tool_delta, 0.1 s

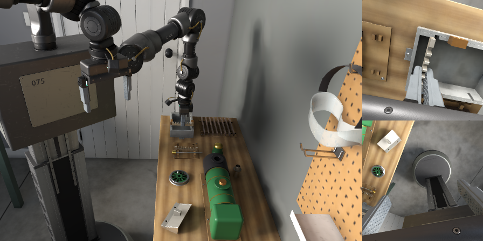R -178 381 683, 0 100 0, -76 0 -65, 110. L 56 804 1244, 1 100 0, -3 0 100, 6. Base. Camera 875, 3 53 84, 100 -6 0

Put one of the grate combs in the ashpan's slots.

R501501500 L502509510500500500494 B500500500
